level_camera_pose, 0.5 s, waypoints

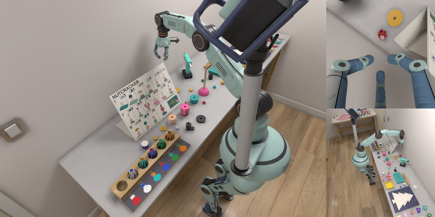R -44 712 1218, -6 100 5, -52 2 -85, 31, tips 0 -23 147, 20 11 147, -20 12 146. Base. Camera 970, -4 70 71, 100 6 0
R489678555494600505448502415031t500500500i500500500m500500500 B500500500

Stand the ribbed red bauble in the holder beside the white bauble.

R489724555493600506464503407031
